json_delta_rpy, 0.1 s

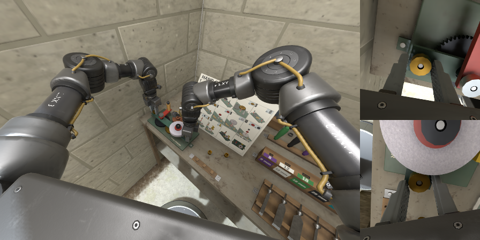R 483 46 67, 0 0 -100, 100 -9 0, 33. L 629 293 67, 0 0 -100, -46 -89 0, 33. Base. Camera 126 16 618, 64 14 -76, 21 -98 0

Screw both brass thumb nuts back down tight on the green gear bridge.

{"right": {"position": {"x": 0.0, "y": 0.3, "z": 0.4}, "rotation": {"roll": -0.4, "pitch": -0.3, "yaw": 2.5}}, "left": {"position": {"x": -0.5, "y": 0.1, "z": 0.1}, "rotation": {"roll": -0.1, "pitch": 0.0, "yaw": 3.0}}}
